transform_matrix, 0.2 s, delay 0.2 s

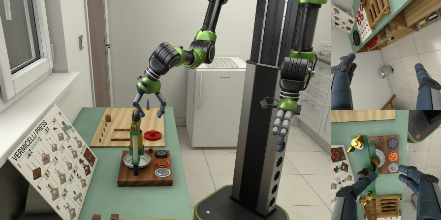R 638 -81 253, -3 1 -100, -79 62 3, 46, tips 0 -28 144, 12 35 147, -12 36 146. L 473 365 257, 67 24 -70, -66 -24 -71, 126, tips 0 75 145, 12 -74 147, -12 -74 147. Base. Camera 1292 731 683, -62 -69 -37, -74 67 1
right matrix: -0.616 -0.787 -0.027 0.638 -0.788 0.616 0.013 -0.081 0.006 0.030 -1.000 0.253; gripper: 0.046; thumb: 0.000 -0.028 0.144; index: 0.012 0.035 0.147; middle: -0.012 0.036 0.146
left matrix: 0.339 -0.661 0.670 0.473 -0.941 -0.236 0.243 0.365 -0.002 -0.712 -0.702 0.257; gripper: 0.126; thumb: 0.000 0.075 0.145; index: 0.012 -0.074 0.147; middle: -0.012 -0.074 0.147
base: 0.000 0.000 0.000

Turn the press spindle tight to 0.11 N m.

right matrix: -0.614 -0.789 -0.028 0.659 -0.790 0.614 0.015 -0.070 0.005 0.031 -0.999 0.252; gripper: 0.057; thumb: 0.000 -0.039 0.145; index: 0.012 0.036 0.147; middle: -0.012 0.035 0.146
left matrix: 0.339 -0.660 0.670 0.473 -0.941 -0.236 0.244 0.365 -0.003 -0.713 -0.701 0.258
base: 0.000 0.000 -0.001
